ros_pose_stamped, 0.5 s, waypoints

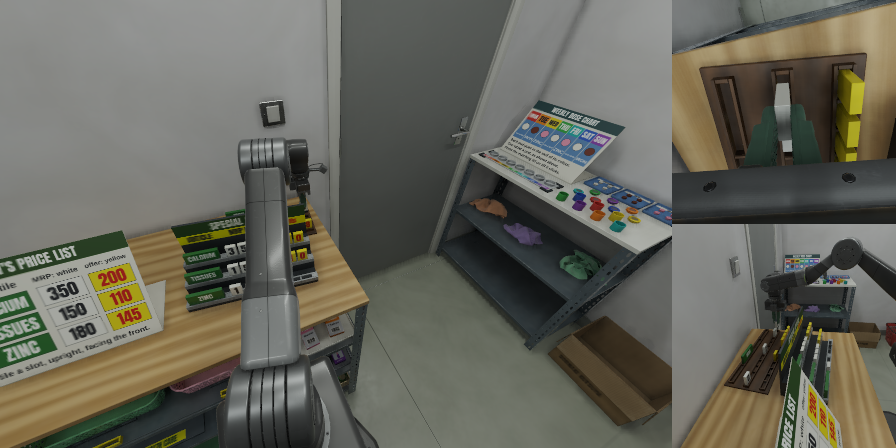R 741 -262 91, 0 0 -100, -99 12 0, 11. Base. Camera -89 -36 733, 68 -30 -66, -41 -91 0
pose: {position: {x: 0.7409, y: -0.2621, z: 0.0914}, orientation: {x: -0.663, y: 0.749, z: 0.002, w: 0.002}}
gripper: {position: 0.0107}
base: {forward: 0.0000, left: 0.0000, turn_left: 0.000}

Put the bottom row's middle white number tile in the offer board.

pose: {position: {x: 0.7007, y: -0.2228, z: 0.2213}, orientation: {x: -0.663, y: 0.749, z: 0.003, w: 0.001}}
gripper: {position: 0.0000}
